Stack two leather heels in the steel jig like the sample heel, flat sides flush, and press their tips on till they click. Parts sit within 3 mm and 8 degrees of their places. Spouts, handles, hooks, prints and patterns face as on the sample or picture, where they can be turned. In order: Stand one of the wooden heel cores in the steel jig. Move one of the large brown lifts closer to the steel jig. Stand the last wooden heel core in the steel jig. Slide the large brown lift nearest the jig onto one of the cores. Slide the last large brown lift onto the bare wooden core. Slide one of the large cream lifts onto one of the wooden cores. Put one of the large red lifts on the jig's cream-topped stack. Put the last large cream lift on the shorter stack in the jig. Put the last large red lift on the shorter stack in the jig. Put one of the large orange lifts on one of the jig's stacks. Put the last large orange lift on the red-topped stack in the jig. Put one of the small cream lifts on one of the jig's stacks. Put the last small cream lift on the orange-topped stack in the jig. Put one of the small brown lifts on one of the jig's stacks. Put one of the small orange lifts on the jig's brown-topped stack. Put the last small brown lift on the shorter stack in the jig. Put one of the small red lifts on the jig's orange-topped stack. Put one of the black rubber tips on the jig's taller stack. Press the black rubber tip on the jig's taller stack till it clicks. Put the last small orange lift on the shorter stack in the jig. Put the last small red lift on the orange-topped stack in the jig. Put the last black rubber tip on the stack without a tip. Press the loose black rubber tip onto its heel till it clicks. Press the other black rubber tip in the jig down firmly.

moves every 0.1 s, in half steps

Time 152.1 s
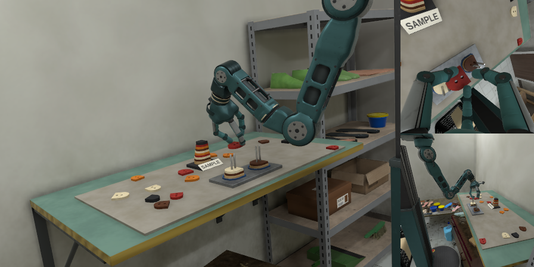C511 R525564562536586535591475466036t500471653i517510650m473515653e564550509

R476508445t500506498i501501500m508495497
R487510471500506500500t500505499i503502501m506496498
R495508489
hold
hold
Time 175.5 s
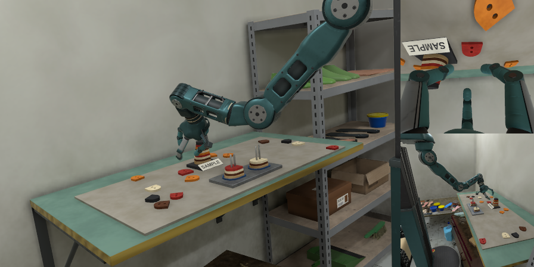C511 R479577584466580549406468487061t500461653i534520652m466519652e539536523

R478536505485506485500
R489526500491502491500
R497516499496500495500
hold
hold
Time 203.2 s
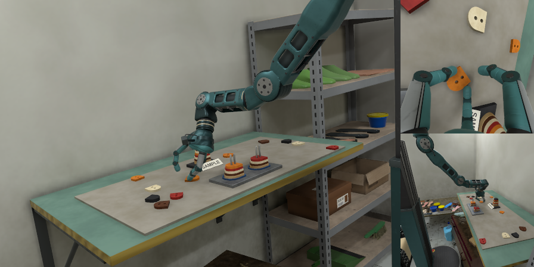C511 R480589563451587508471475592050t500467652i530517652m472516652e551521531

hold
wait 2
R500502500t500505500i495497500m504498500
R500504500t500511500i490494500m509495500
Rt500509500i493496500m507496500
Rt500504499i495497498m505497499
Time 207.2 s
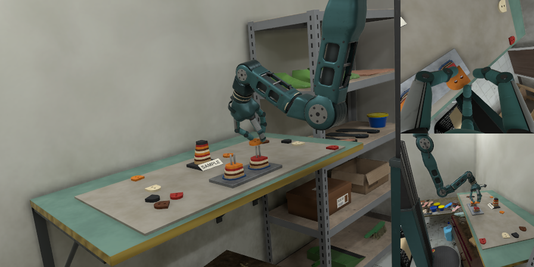C511 R543566571539587532589475461037t500471652i519511650m475514652e580540506

hold
hold
R503500501496502506500
R505502502491504510500
R505502502489504514500
R505502502489504514500
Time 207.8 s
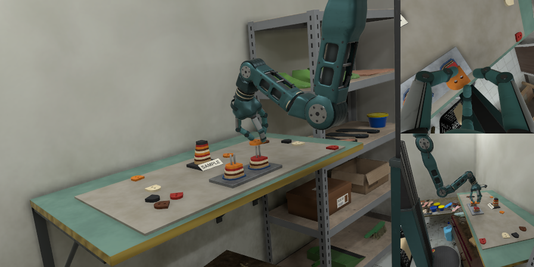C511 R544566571533591525589479460037t500471652i519511650m475514652e581540506

R503508501491502510500
R501514502
R500516500
R499518498
R499524498
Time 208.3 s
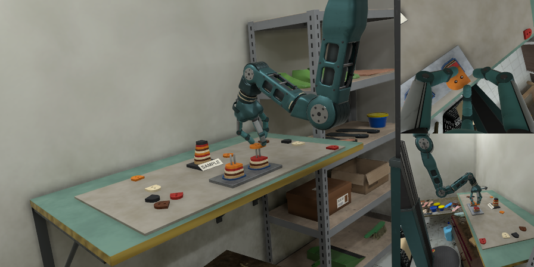C511 R544569571530593523590481460037t500471652i519511650m475514652e582541506

R502534499
R500538500
R500538500
R500526500
R500514500
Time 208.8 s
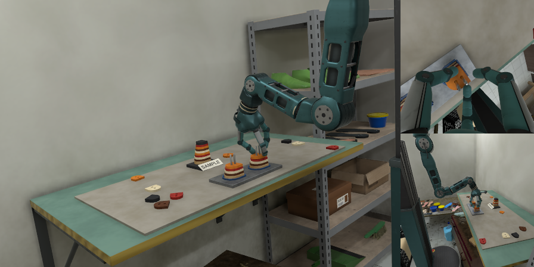C511 R544578571530593523590481460037t500471652i519511650m475514652e584541504

hold
R500502500
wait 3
R500500500t500504499
Rt500500499i504503501m502499498
R500498500t500495500i510506502m496502500
R500494500t500493500i512507502m494504500
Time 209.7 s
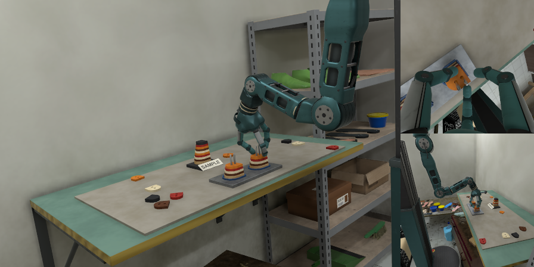C511 R544579571530593523590481460040t500470652i522513651m475515652e584541503

R500478500t500493501m493504501
R493462499500498500500
R461456491502482499500m498501500
R426460481501464497500
R399470475503452497500
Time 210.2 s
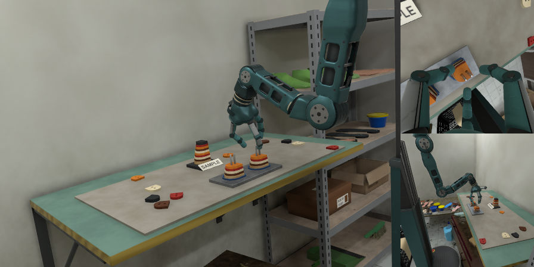C511 R536570569527592527594481472056t500463652i531518652m468518652e580540506

R388482471503446497500
R384490471504442498500
R386494470504442498500
R387496472504442500500
R385498472504442500500
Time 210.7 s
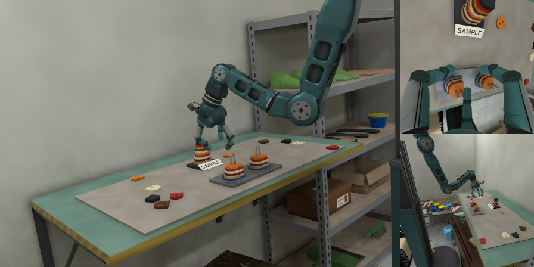C511 R509567563514590540596478517056t500463652i531518652m468518652e567537510

R385500472504444500500
R384502471503442501500
R387506472503442503500
R387508472503442503500
R387510473503444503500
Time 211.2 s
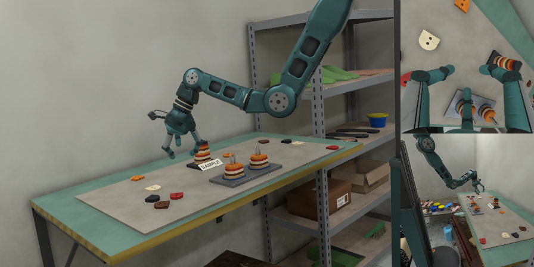C511 R474568555488588545571476566056t500463652i531518652m468518652e552529513

R391512476503446503500
R408518480502452504500
R425520483502462504500
R454520490502476504500
R478516495501488502500
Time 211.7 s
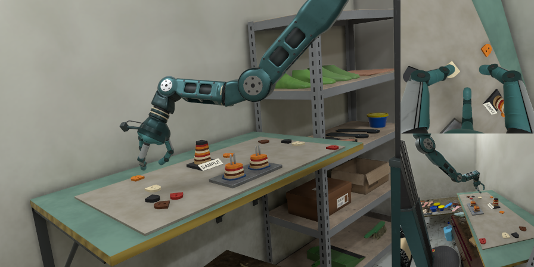C511 R451572549470587540542475587056t500463652i531518652m468518652e537518516

R493510499
R498502501498498501500
hold
hold
hold
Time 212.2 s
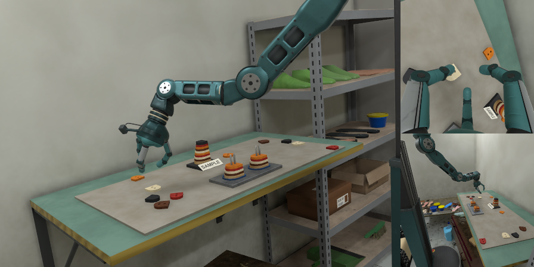C511 R450574549469587538540475588056t500463652i531518652m468518652e536516517

R500510500e502512499
R502526499e502528499
R502540499e502540499
R500542500e502544499
R498534501e500536500
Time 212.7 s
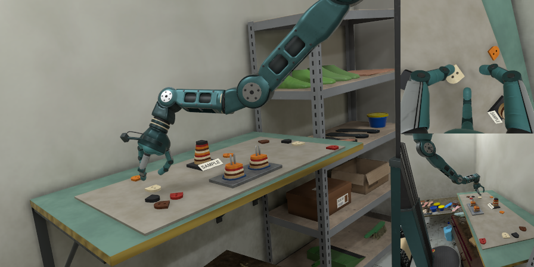C511 R450581549469587538540475588056t500463652i531518652m468518652e536524517

R500518500
hold
hold
hold
hold
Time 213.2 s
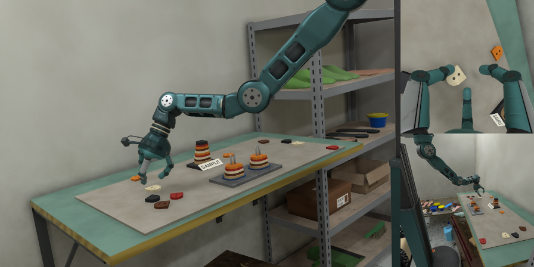C511 R450583549469587538540475588056t500463652i531518652m468518652e536526517

R501516502t500502500i499500500m501499500
R501530502503500501500i498499500m502499500
R501528502t500505499i494497499m506496499
R502520499t500501500i501500500m500500501
R500512500t500504499i496498499m504498499
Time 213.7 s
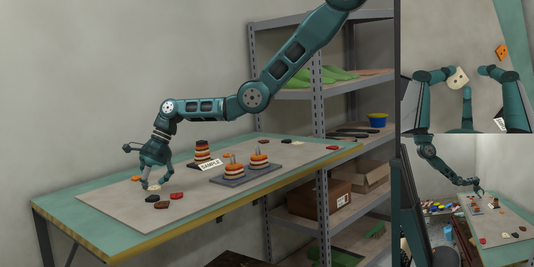C511 R450588549468586539540474588049t500467652i528516652m472516652e536526517

R502508499t500499500i501501500m499500500
R500502500t500503500i496498500m504497499
Rt500499501i501501501m499500501
hold
hold
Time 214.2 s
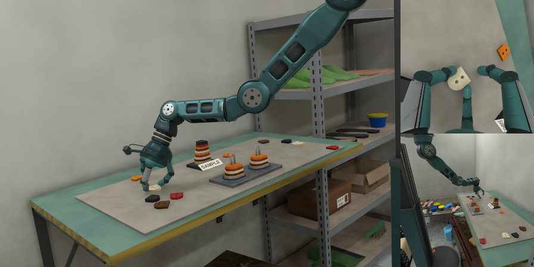C511 R451589549468586539540474588048t500467653i528516652m472516653e536526517

R500502500t500503500i498499500m502499500
R500504500t500509500i493496500m508496500
Rt500502499i498499499m502499499
Rt500506498i494497498m508496497
R501504502t500507497i493496497m510494496
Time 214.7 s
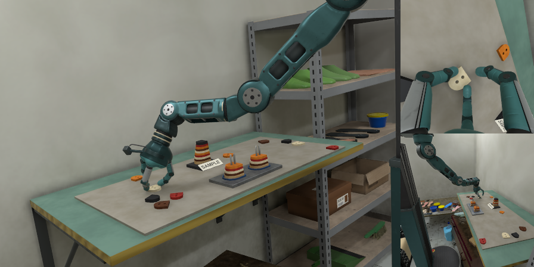C511 R451590549468586539540474588039t500472652i523513651m475514652e536526517

Ri493496498
Rt500506499
hold
hold
R500500500
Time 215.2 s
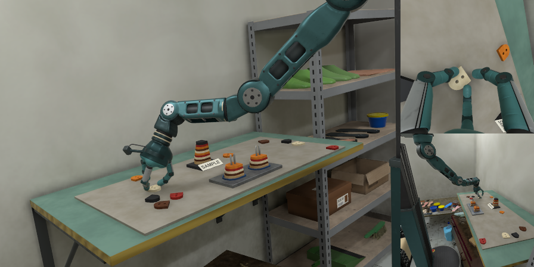C511 R451590549468586539540475588034t500473652i517510649m475514652e536526517

R503486501500502500500
R511470504500506500500t500505499i501501501m507496498
R540456511500520500500t500503499i503502502m505497499
R571448517500534500500
R595452521500546500500
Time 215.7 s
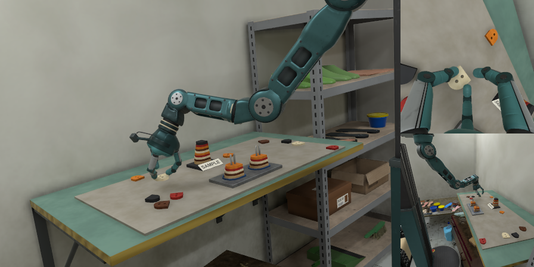C511 R461580552475586544555475580036t500472653i520511651m476514653e543533515

R605456525500552500500
R610464526500556500500t500505498i500500499m506497498
R611468527499556498500i499499499
R612472529501558497500t500506498i498499499m507496497
R611472527501558497500i498499499m508496497
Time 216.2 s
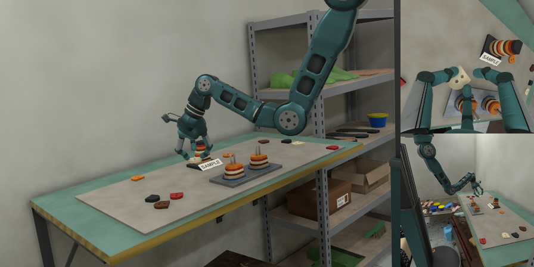C511 R488572558497587550584475548035t500472653i519511650m476514653e559543511

R613474528502558499500
R613478528500558500500
R614480530499558498500
R612482531501558497500
R612486529501556497500
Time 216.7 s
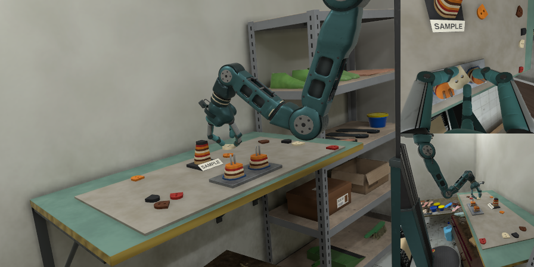C511 R521565566524587544597475495034t500472653i518510650m476514653e569547509

R609488528501556497500
R599494526499550498500
R580500521500540500500
R552508514502526499500
R530510509501516497500t500505499i502501501m506497498
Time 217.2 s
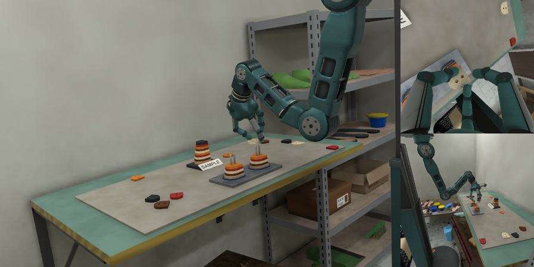C511 R543565571538587532589475462034t500472653i518510650m476514653e576548509

Rt500504499m505497498
R503502501
hold
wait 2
R501504497499502503500
R501506497498504505500
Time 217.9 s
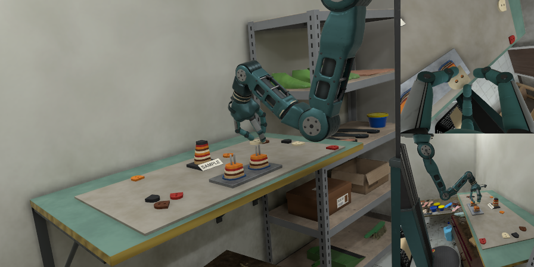C511 R544566571539587531588475460036t500472653i519511651m476514653e577549509

R501508497500504504500
R502510499
R500514500
R500518500
R500524500
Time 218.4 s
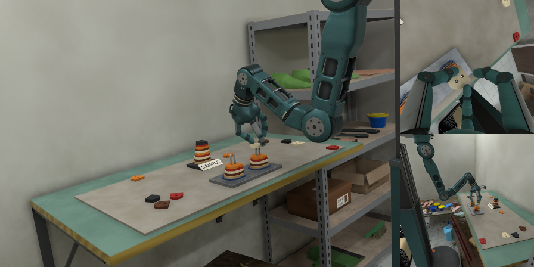C511 R544569571538588530588477458036t500472653i519511651m476514653e578549507

R500528500
R500530500
R500528500
R500518500
R500510500
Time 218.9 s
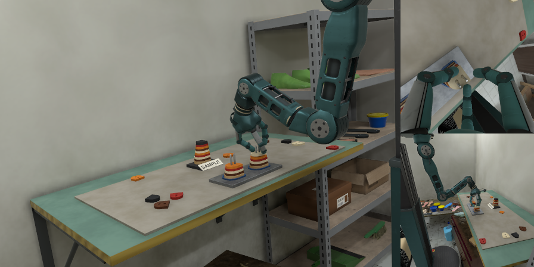C511 R544576571538588530588477458036t500472653i519511651m476514653e581550505

hold
hold
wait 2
Rt500505498m506496498
Ri499499499
Rt500506498m508496497
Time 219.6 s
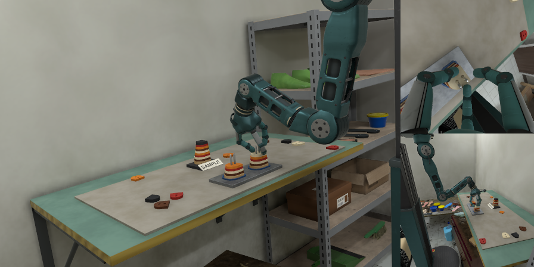C511 R544576571537588530588477458036t500472652i519511651m476514653e581550505

Rt500504499i501500500m506497498
hold
Rt500501499i504502501m503498498
R500500500t500495500i508505502m497502499
R500498500t500492500i511507502m493504500
R500494500t500491500m492505500
R501480502
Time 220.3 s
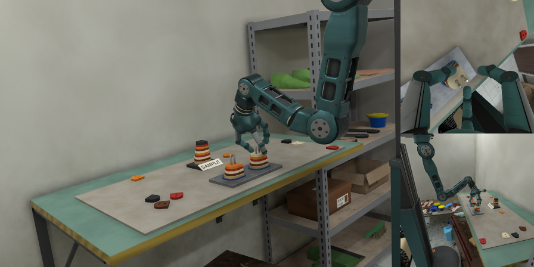C511 R544576571538588530588477458048t500467652i527516652m472516652e581550505

R507466510t500498500m498501500
R530466543499502503500
R555476579497504503500
R572490597497506503500
R575500605497506503500
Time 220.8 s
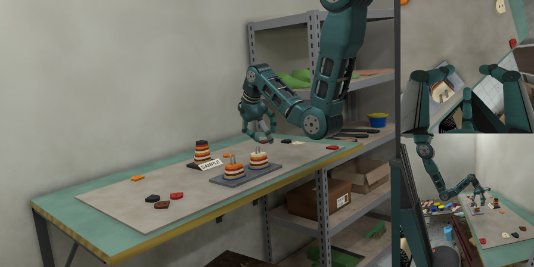C511 R554570584537589528587478456056t500463652i531518652m469518652e579548514

R578506606497506503500
R577510604497506503500
R574512603499506503500
R574514603499506503500
R573518601497506503500
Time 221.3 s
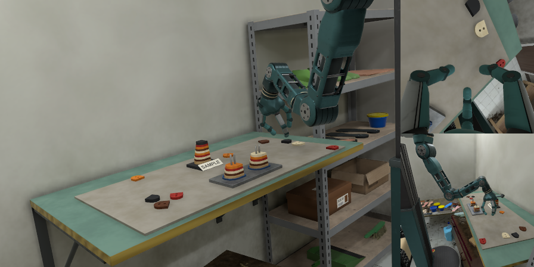C511 R574573612535591523585479452056t500463652i531518652m469518652e583542531

R574522603498506505500
R573524599500506504500
R568526594499504503500
R557528578499504503500
R542528560
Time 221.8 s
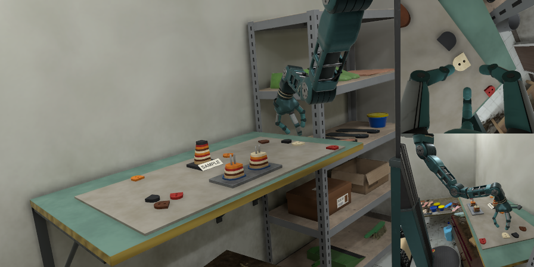C511 R593579637533593518583480448056t500463652i531518652m469518652e591529552

R523526538501502502500
R511520519
hold
R500504500
hold
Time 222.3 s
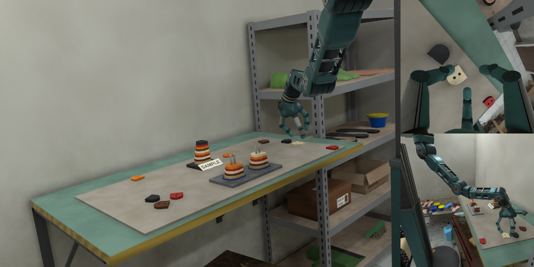C511 R596583642533593518583481447056t500463652i531518652m469518652e592524557

hold
hold
R498514501t500502500i498499500m502499500
R498528501500498500500
R499528498t500505499i493496498m507496498
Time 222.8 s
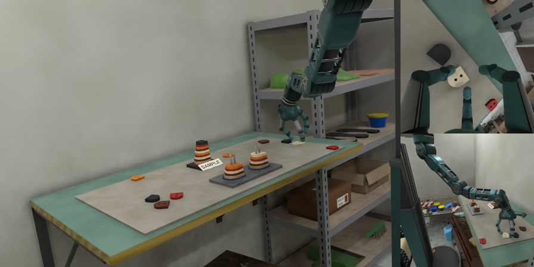C511 R596587642533593518583481448052t500465652i529517652m470517652e592524557

R500520500t500500501i499500500m500500501
R500512500t500503499i496498499m504498499
R500506500t500500501i502501501m499501501
Rt500501500
hold
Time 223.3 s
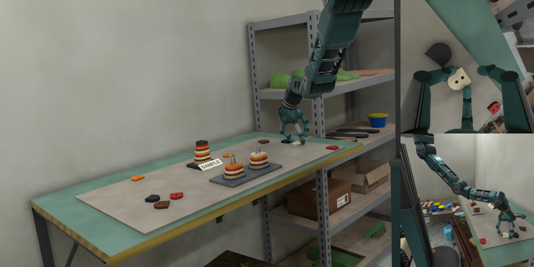C511 R596590642532593518583481448049t500467653i528516652m472516652e592523557

hold
R500502500t500506500i495497500m505497500
R500504500t500511500i490494500m509495500
Rt500503499i497498499m504498499
Rt500507498i493496498m510494497
Rt500506497i494496497m510494496
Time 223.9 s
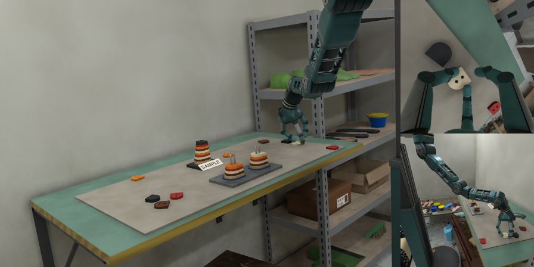C511 R596590642532593519583481448038t500473652i522513652m475514653e592523557

Rt500507498
hold
hold
hold
R501500502
R497484499
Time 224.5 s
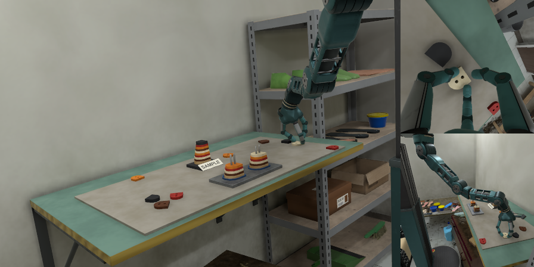C511 R596590642532593518583481448033t500473652i516509649m475514653e592523557

R492466492t500506499i501501501
R473450468502498499500t500504499i503502501m507496498
R452444441
R434446420500496500500i502501501
R424454409498496501500
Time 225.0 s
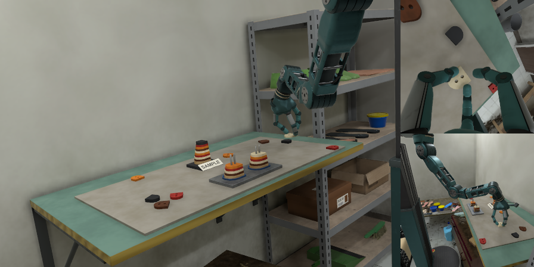C511 R585576629532593520585482450035t500472653i519511651m476514653e589533546

R420464404497494499500t500506498
R417468403i498499500m507496498
R417472401499496498500t500507498i498499499m508495497
R417476401500494500500i497498499m509495497
R415478398498494501500
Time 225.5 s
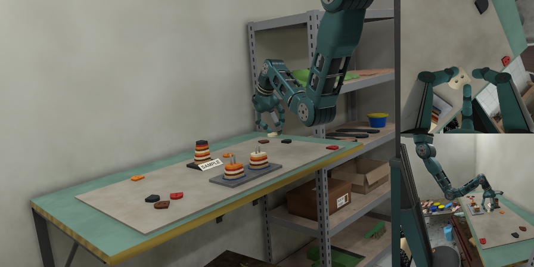C511 R563568603531592522587482454033t500472653i517510650m476514653e581543529

R415480398497494499500
R415482398497494499500
R414486400498494501500
R414488400498496501500
R416490400498496501500
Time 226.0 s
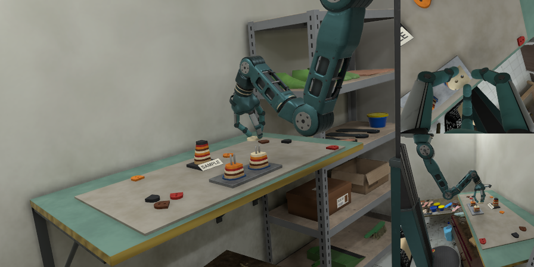C511 R541564577530593523589481459033t500472653i516509650m476514653e575546517

R416492400498494501500t500506498i502501501m507496498
R419496402500494500500m507496497
R429502415500496500500
R443508431498496501500t500505498i502501500m506497497
R463512455m506497498
